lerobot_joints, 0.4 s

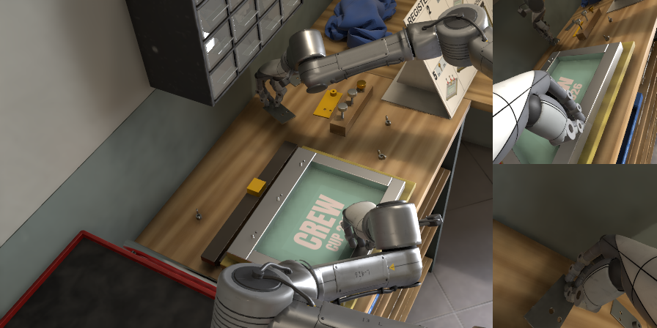R joints 69 60 -80 73 61 -47 55, 818 -433 857, 0 0 -100, 98 -21 0, 7, tips 17 40 133, 26 64 135, 7 63 135, -11 46 60. L joints 94 33 -106 136 30 -63 102, 435 -84 878, 0 -1 -100, -74 67 -1, 0, tips 18 -46 132, 24 -56 134, 7 -58 134, -11 -61 131. Torso joints 656. Base. Camera 222 631 1926, 38 -57 -73, -88 -45 -11
{"right_j1.pos": 68.8, "right_j2.pos": 59.7, "right_j3.pos": -80.3, "right_j4.pos": 72.7, "right_j5.pos": 60.8, "right_j6.pos": -46.6, "right_j7.pos": 55.3, "right_grip.pos": 7, "right_thumb_x.pos": 16.9, "right_thumb_y.pos": 40.1, "right_thumb_z.pos": 133.5, "right_index_x.pos": 25.7, "right_index_y.pos": 63.9, "right_index_z.pos": 135.5, "right_middle_x.pos": 7.1, "right_middle_y.pos": 63.3, "right_middle_z.pos": 134.8, "right_ring_x.pos": -10.9, "right_ring_y.pos": 46.2, "right_ring_z.pos": 60.0, "left_j1.pos": 94.1, "left_j2.pos": 33.4, "left_j3.pos": -106.3, "left_j4.pos": 136.1, "left_j5.pos": 29.5, "left_j6.pos": -63.4, "left_j7.pos": 102.1, "left_grip.pos": 0, "left_thumb_x.pos": 17.9, "left_thumb_y.pos": -45.9, "left_thumb_z.pos": 132.3, "left_index_x.pos": 24.3, "left_index_y.pos": -56.1, "left_index_z.pos": 133.7, "left_middle_x.pos": 6.6, "left_middle_y.pos": -57.7, "left_middle_z.pos": 133.6, "left_ring_x.pos": -11.3, "left_ring_y.pos": -61.5, "left_ring_z.pos": 131.3, "t1.pos": 655.9, "forward.pos": 0.0, "left.pos": 0.0, "turn_left.pos": 0.0}

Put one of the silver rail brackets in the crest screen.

{"right_j1.pos": 68.1, "right_j2.pos": 64.2, "right_j3.pos": -78.5, "right_j4.pos": 87.4, "right_j5.pos": 51.7, "right_j6.pos": -48.3, "right_j7.pos": 62.4, "right_grip.pos": 0, "right_thumb_x.pos": 17.9, "right_thumb_y.pos": 64.2, "right_thumb_z.pos": 123.4, "right_index_x.pos": 22.8, "right_index_y.pos": 49.5, "right_index_z.pos": 130.1, "right_middle_x.pos": 6.3, "right_middle_y.pos": 51.3, "right_middle_z.pos": 128.7, "right_ring_x.pos": -10.9, "right_ring_y.pos": 45.4, "right_ring_z.pos": 60.6, "left_j1.pos": 93.1, "left_j2.pos": 32.9, "left_j3.pos": -107.1, "left_j4.pos": 135.4, "left_j5.pos": 28.6, "left_j6.pos": -63.5, "left_j7.pos": 102.1, "left_grip.pos": 0, "left_thumb_x.pos": 17.9, "left_thumb_y.pos": -48.9, "left_thumb_z.pos": 131.8, "left_index_x.pos": 24.3, "left_index_y.pos": -56.1, "left_index_z.pos": 134.7, "left_middle_x.pos": 6.6, "left_middle_y.pos": -58.7, "left_middle_z.pos": 134.6, "left_ring_x.pos": -11.3, "left_ring_y.pos": -62.2, "left_ring_z.pos": 131.3, "t1.pos": 655.1, "forward.pos": 0.0, "left.pos": 0.2, "turn_left.pos": 0.0}
